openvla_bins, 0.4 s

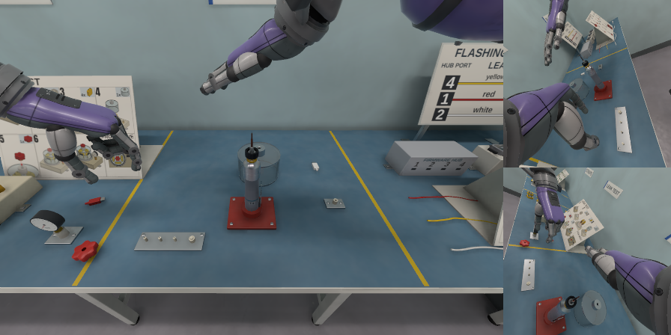R -3 -86 326, -2 76 65, -76 -43 48, 30, tips 55 104 75, 26 143 97, 4 153 102, -18 144 98. L -235 5 328, -1 77 64, -87 31 -38, 32, tips 15 -14 124, 15 -79 126, 6 -44 74, -10 -40 65. Base. Head 0 40. Camera 417, 0 -77 -64

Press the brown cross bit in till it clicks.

110 138 147 157 108 153 78 128 128 128 128 128 128 128 128 128 128 128 128 128 128 128 128 128 128 85 128 128 128 128 128 128 128 128 128 128 128 128 128 128 128 128 128
